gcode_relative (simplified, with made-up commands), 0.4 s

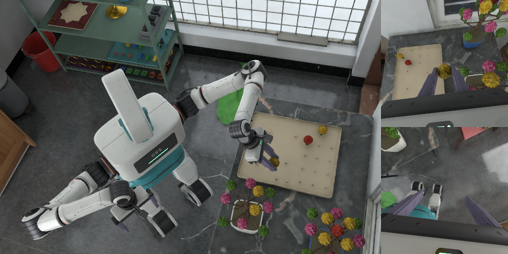R 300 -199 329, 0 0 -100, 0 -100 0, 128. L 477 318 311, 41 29 -86, 58 -81 0, 40. Base. Camera 865 -186 1671, -46 23 -85, 63 76 -14

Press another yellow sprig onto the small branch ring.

T2 G91 G1 X-11.1 Y-88.9 Z35.2 A0.2 B0.0 C-0.4 S30.0
